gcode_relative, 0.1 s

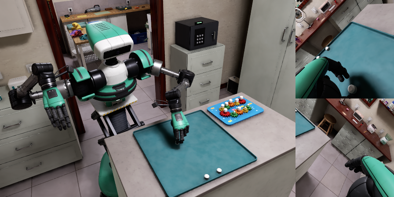R 359 -381 1148, 0 -1 -100, 100 -8 0, 96, tips 15 -12 123, 21 106 124, 4 106 125, -13 107 122, -28 104 102. L 556 76 913, 1 0 -100, -93 38 -1, 36, tips 15 -21 124, 24 -72 125, 6 -72 125, -10 -41 66, -21 -39 60. Base. Camera 1177 -467 1665, -72 45 -52, 57 82 -7

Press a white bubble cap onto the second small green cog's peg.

T2 G91 G1 X0.0 Y0.3 Z-7.8 A0.0 B0.0 C0.0 S26.3
T2 M100 (thumb) -0.1 -2.6 0.0
T2 M100 (index) 0.0 2.5 0.0
T2 M100 (middle) 0.0 2.5 0.0
